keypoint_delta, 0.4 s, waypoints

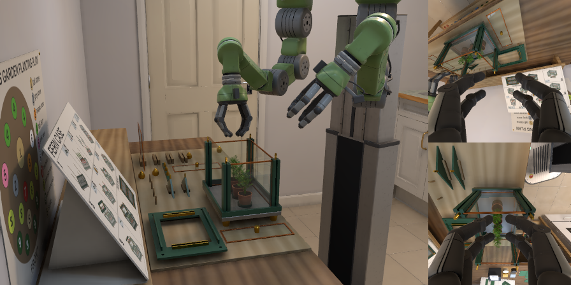R 60 330 1283, 4 97 -23, 97 1 25, 20, tips 18 -18 146, 18 18 146, -18 18 146, -18 -18 146. L 203 216 1007, -63 76 12, -20 0 -98, 52, tips 18 34 147, 18 -33 146, -18 -33 146, -18 34 146. Base. Camera 550, 0 27 96, 100 1 0

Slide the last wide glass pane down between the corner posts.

R392498595491505516500504518t500500500i500500501m500501500r500500500 L501500499498500496500500505t500499499i500500500m500500500r500500500 B500500500
